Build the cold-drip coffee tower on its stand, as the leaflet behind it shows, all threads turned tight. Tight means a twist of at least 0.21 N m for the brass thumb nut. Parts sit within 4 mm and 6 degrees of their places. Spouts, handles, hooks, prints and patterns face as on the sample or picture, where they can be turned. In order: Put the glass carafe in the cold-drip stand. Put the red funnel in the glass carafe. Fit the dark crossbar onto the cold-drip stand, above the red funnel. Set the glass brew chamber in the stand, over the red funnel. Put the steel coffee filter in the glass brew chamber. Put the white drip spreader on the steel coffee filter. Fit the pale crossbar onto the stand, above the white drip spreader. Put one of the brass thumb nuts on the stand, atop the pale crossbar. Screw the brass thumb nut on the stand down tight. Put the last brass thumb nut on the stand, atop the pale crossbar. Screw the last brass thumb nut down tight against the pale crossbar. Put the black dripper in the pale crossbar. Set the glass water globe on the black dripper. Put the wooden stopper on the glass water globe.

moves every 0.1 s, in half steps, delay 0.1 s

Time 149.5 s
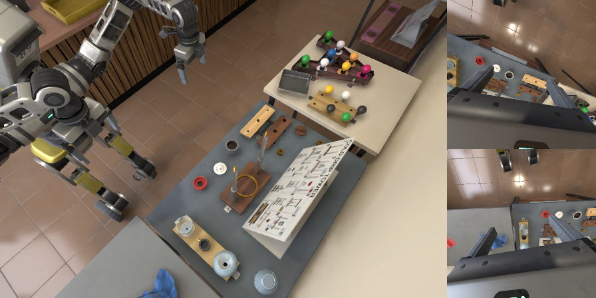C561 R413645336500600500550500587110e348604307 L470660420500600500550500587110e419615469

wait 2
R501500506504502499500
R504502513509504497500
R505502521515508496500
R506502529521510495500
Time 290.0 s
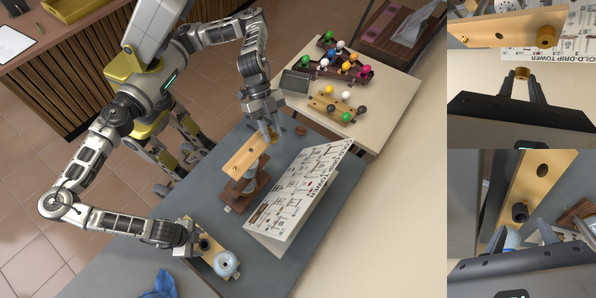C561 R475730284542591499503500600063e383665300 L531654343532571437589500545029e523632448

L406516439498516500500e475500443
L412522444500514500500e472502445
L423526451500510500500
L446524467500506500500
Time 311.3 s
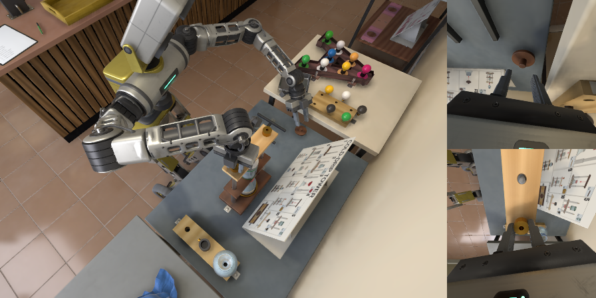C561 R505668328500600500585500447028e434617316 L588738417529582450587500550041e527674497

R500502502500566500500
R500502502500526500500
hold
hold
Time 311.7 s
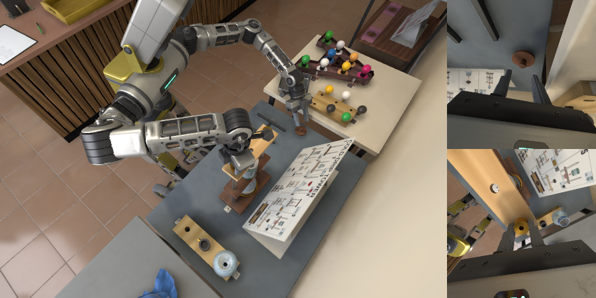C561 R505668328500600500548500412028e433614319 L588739417529582450587500550041e527674497

R500502502500460500514 L500500500
R500502502500422500500
R500500500500400500500e502518484
R500498498500392500500
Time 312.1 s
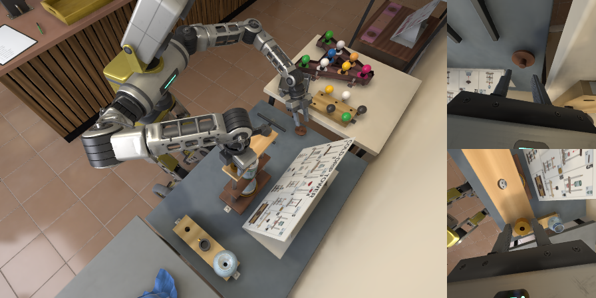C561 R505668328500600500576500435042e434617316 L588739417529582450587500550041e527674497

R502498500500386500500
R500500500500386500500e504520486
R500500500500386500500
R500500500500386500500e506516491
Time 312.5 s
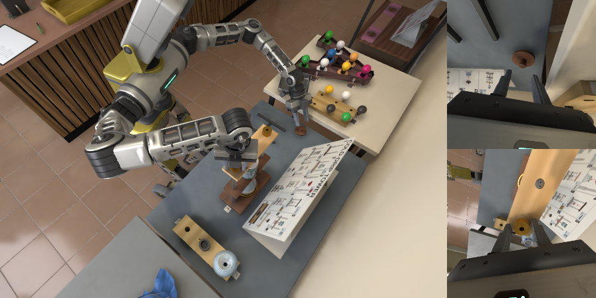C561 R505668328500600500599500512042e435621313 L588739417529582450587500550041e527674497

R500502498500386502500
R500500500500386502500
R500500500500386500500e506516491
R500500500500386500500
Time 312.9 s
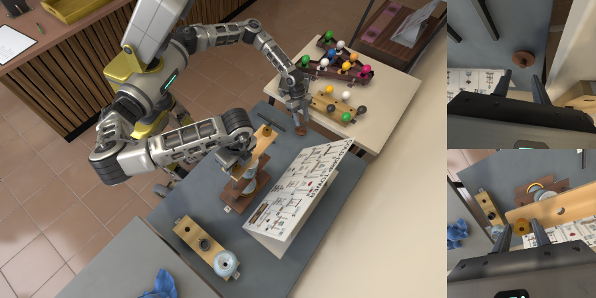C561 R505668328500600500566500575042e436625312 L588739417529582450587500550041e527674497

R500500500500388500500
R500502500500388500500e505512495
R500500500500386500500
R500498502500386500500
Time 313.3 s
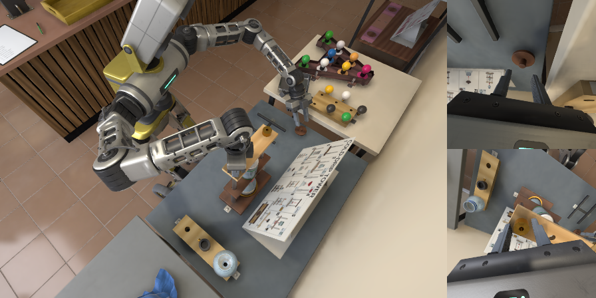C561 R505668328500600500479500598042e437628310 L588739417529582450587500550041e527674497

R500500500500386502500e507514495
R500502498500386502500
R500500500500386500500
R500500500500386500500e505512497
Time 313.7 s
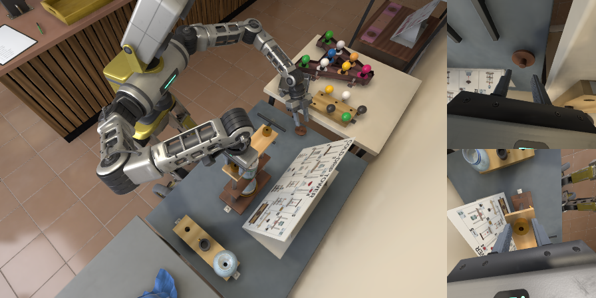C561 R505668328500600500413500550042e438632308 L588738417529582450587500550041e527674497

R500500500500386500500
R502500500500386500500
R500500500500386500500e505510497
R500500500500386500500
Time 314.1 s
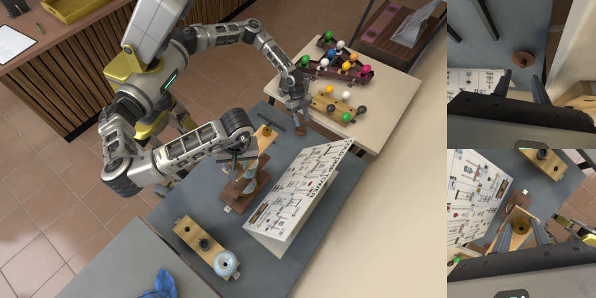C561 R505668328500600500405500469042e439635308 L588739417529582450587500550041e527674497

R500500500500386500500e498496502
R500502500500386500500
R500500500500386500500e500500500
R500500500500396500479
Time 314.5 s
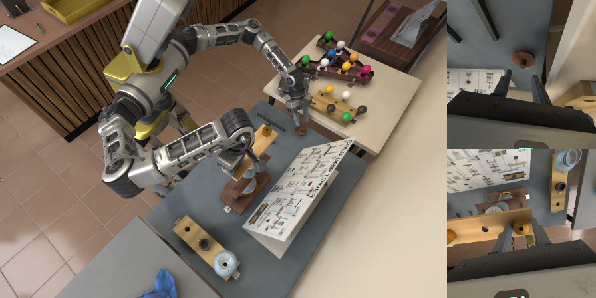C561 R505668328500600500450500414042e439635308 L588739417528582450587500550041e527674497

R500500500500438500500
R500500500500492500500
R500500500500550500500
R500502500500590500500e493488503
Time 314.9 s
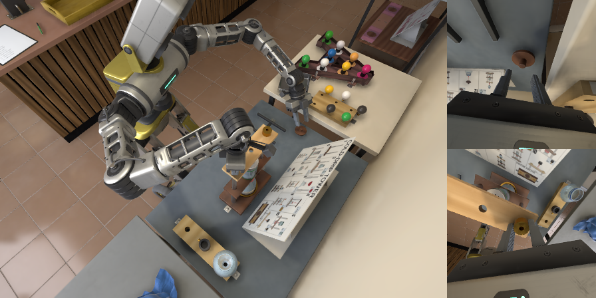C561 R505668328500600500493500400029e440636307 L588739417529582450587500550041e527674497

R500502500500608500500
R500502500500612500500
R500502500500612500500e493486503
R500502500500612500500
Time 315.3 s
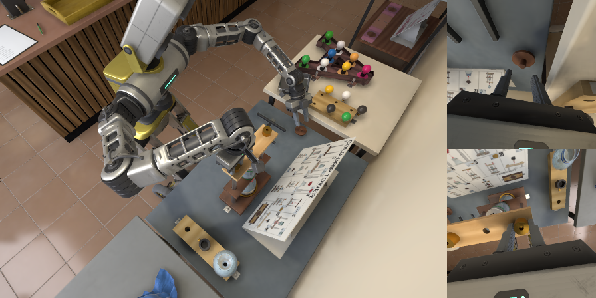C561 R505668328500600500421500438029e439633308 L588739417529582450587500550041e527674497

R500502500500612500500
R500502500500610500500e493486505
R500502500500610500500
R500502500500612500500
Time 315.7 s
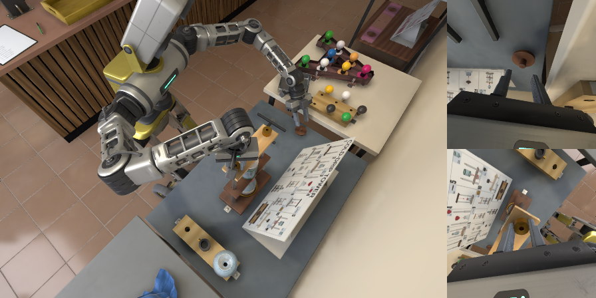C561 R505668328500600500400500504029e438630309 L588739417529582450587500550041e527674497

R500502500500612500500e493486505
R500502500500612500500
R500502500500612500500e493482507
R498502500500612500500
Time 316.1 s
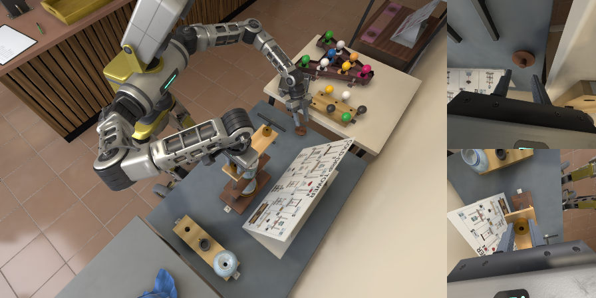C561 R505668328500600500435500576029e437627310 L588739417529582450587500550041e527674497

R498502500500612500500
R498502500500612500500e494482509
R498502500500612500500
R498502500500610500500
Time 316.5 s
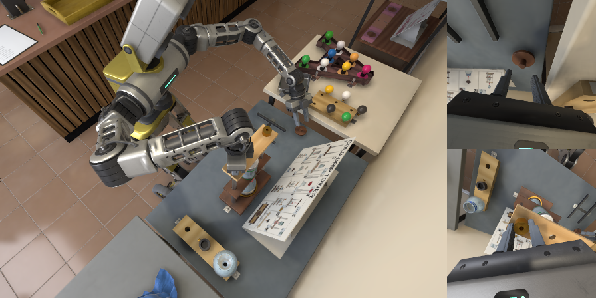C561 R505668328500600500521500598029e435623312 L588739417529582450587500550041e527674497

R498502500500610500500e496480514
R498502500500612500500
R498502500500612502500
R498502500500612502500e498480514
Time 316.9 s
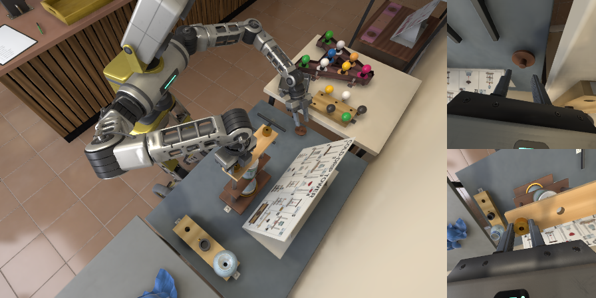C561 R505668328501600500580499560029e434620314 L588739417529582450587500550041e527674497

R500502500500612500500e499488508
R500502500500612500500
R500502500500612500500e500502498
R498502500500612500500
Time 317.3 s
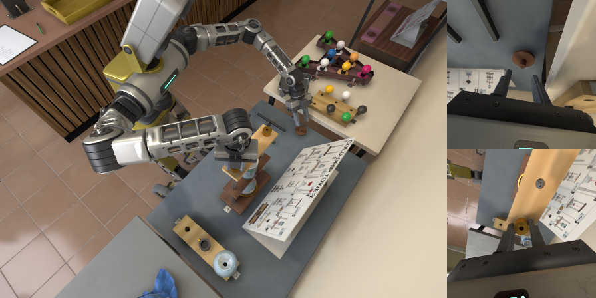C561 R505668328500600500598500482029e434617316 L588739417529582450587500550041e527674497

R498502500500610500500
R500502500500604500500
R500502500500566500500
R500502500500526500500
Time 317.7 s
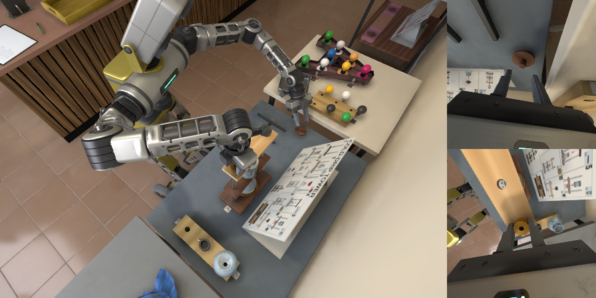C561 R505668328500600500551500414029e434616317 L588739417529582450587500550041e527674497

hold
hold
R500502500500460500513e500504498
R500502500500422500500
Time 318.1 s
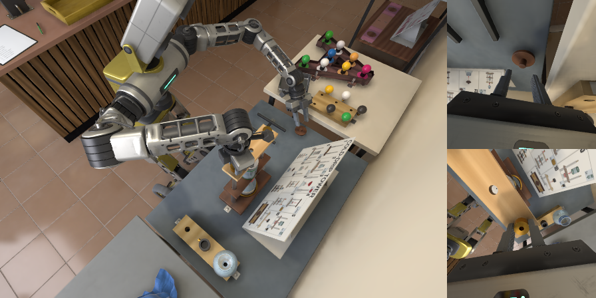C561 R505668328500600500546500411029e434615317 L588739417529582450587500550041e527674497

R500500500500398500500
R500498500500390500500e504518486
R500500500500388500500
R500500500500386500500
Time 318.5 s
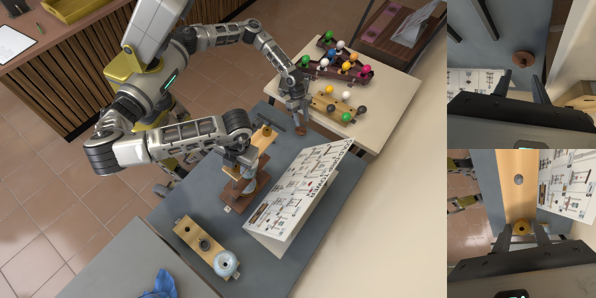C561 R505668328500600500595500469042e434620314 L588739417529582450587500550041e527674497

R500500500500386500500e506518489
R500500500500386500500
R500500500500386500500
R500502500500386500500e506516491
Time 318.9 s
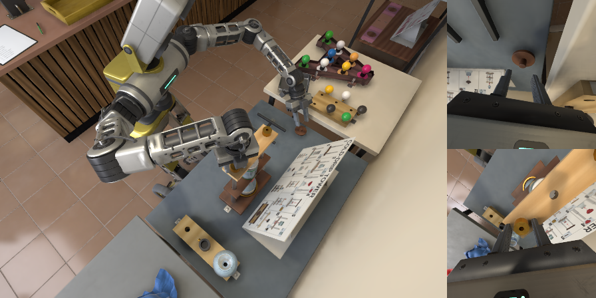C561 R505668328500600500587500549042e436624312 L588738417529582450587500550041e527674497

R500500500500386500500
R500498502500386500500
R500500500500386500500e505516493
R500500498500388500500
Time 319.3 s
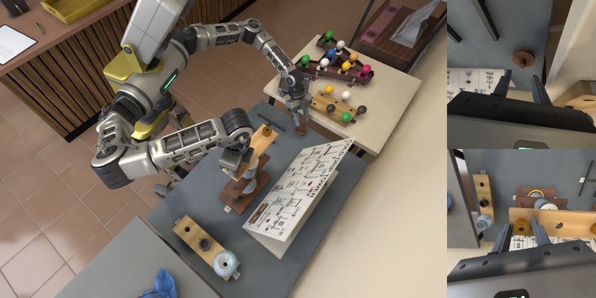C561 R505668328500600500522500598042e437628310 L588739417529582450587500550041e527674497

R500500500500386500500
R500500500500386500500e505510497
R500500500500386500500
R500500502498386500500
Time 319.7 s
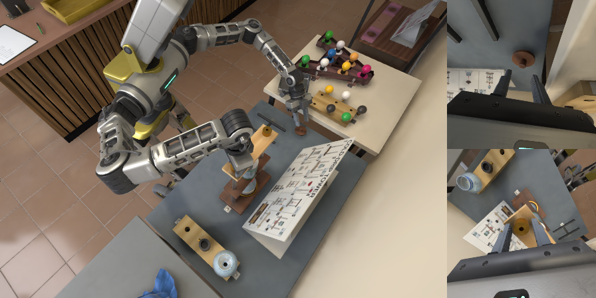C561 R505668328500600501451500587042e437630309 L588739417529582450587500550041e527674497

R500502500498386500500e507514495
R500500500500386500500
R500500500500386500500
R500500500500386500500e506508499
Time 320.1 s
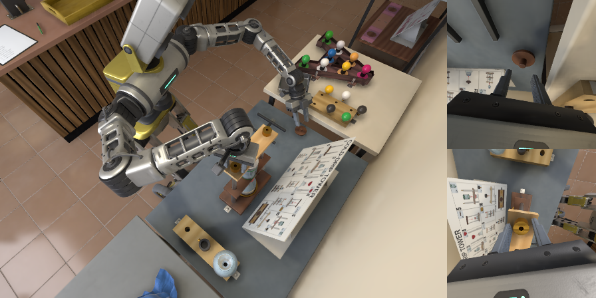C561 R505668328500600500403500522042e439633308 L588738417529582450587500550041e527674497

R500500500500386500500
R500500500500388500500e500506498
R500502498500388500500e502494502
R500500500500386500500
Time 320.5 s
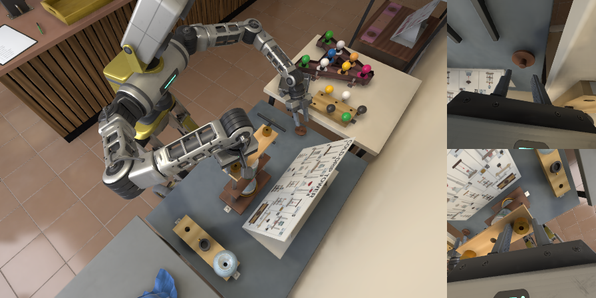C561 R505668328500600500418500443042e439635307 L588739417529582450587500550041e527674497

R500498500500386500500e502506498
R500500500500394500479
R500500500500438500500
R500500500500492500500
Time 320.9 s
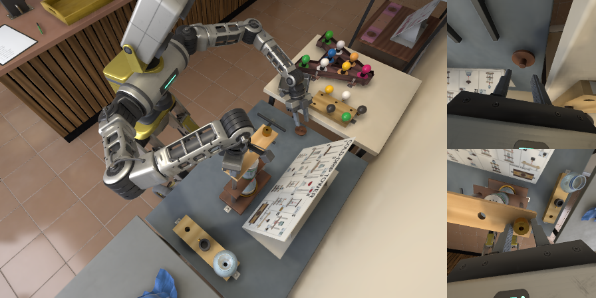C561 R505668328500600500491500400029e440636307 L588739417529582450587500550041e527674497

R500500500500548500500
R500500500500588500500e493486503
R500500500500606500500
R500500500500608500500
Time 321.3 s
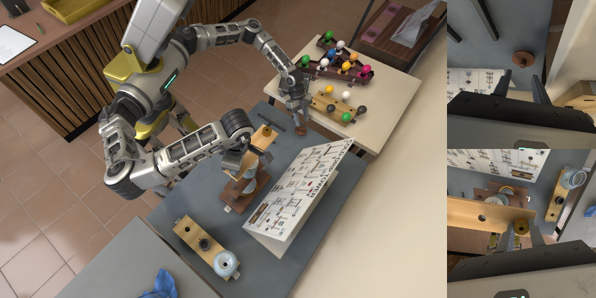C561 R505668328500600500461500408029e439635307 L588739417529582450587500550041e527674497

R500500500500608500500e495484505
R500500500500608500500
R500502500500610500500
R500502500500610500500
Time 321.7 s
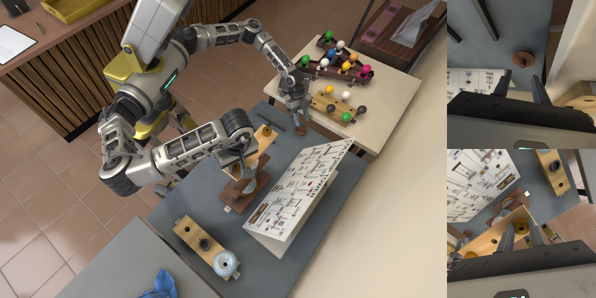C561 R505668328500600500404500473029e438632308 L588739417529582450587500550041e527674497

R500502500500608500500e495484505
R500502500500608500500
R500500500500610500500
R498500500500610500500e495484507
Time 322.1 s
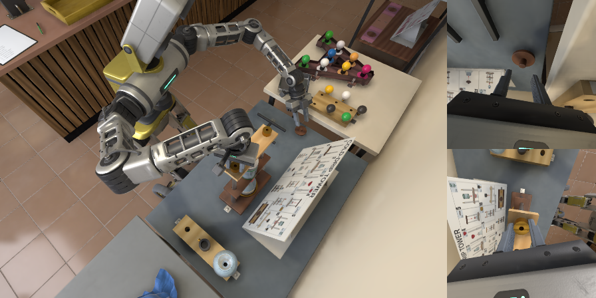C561 R505668328500600500409500541029e437630309 L588738417529582450587500550041e527674497

R498500500500608500500
R498500500500608500500
R498500500500608500500e495482507
R500500500500608500490
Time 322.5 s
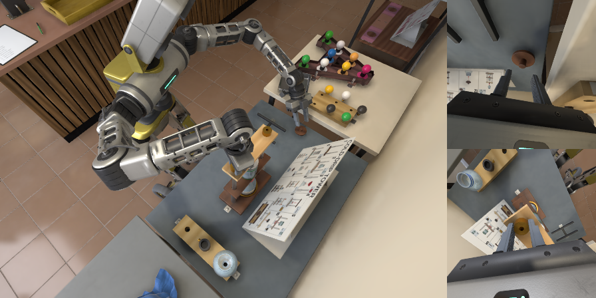C561 R505668328500600500475500597028e436626311 L588739417529582450587500550041e527674497

R500502500500612500500
R500500500500496500500e500500500 L500500500
R500500500500450500490
hold
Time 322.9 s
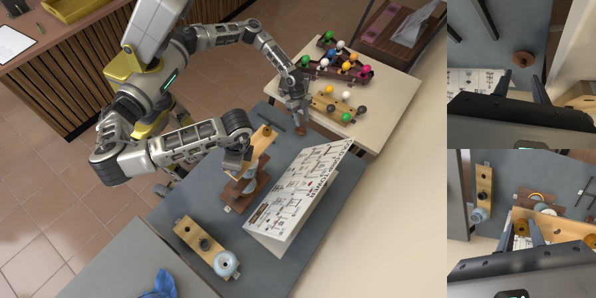C561 R505668328500600500501500600029e436625311 L588739417529582450587500550041e527674497

hold
hold
R500500500500514500500
R500500500500524500490
R500500500500528500500
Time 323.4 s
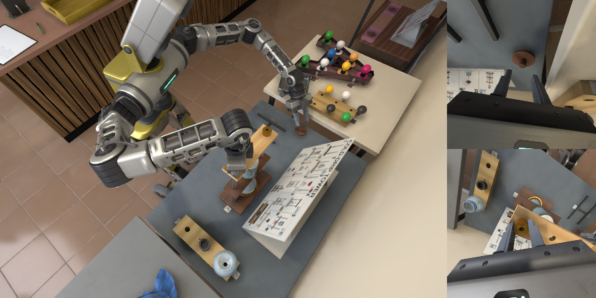C561 R505668328500600500503500600028e436625311 L588738417529582450587500550041e527674497

R500500500500524500500
hold
R500500500500510500500
hold
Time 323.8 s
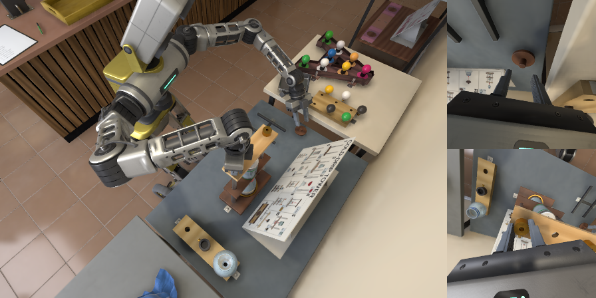C561 R505668328500600500513500599029e436625311 L588738417529582450587500550041e527674497

hold
hold
hold
R500500500500506500515
hold
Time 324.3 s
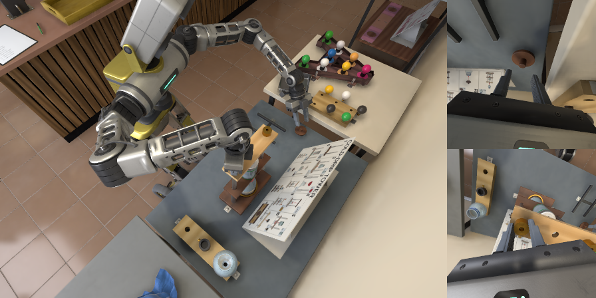C561 R505668328500600500514500599030e436625311 L588738417529582450587500550041e527674497

hold
hold
R500494500
R500482500
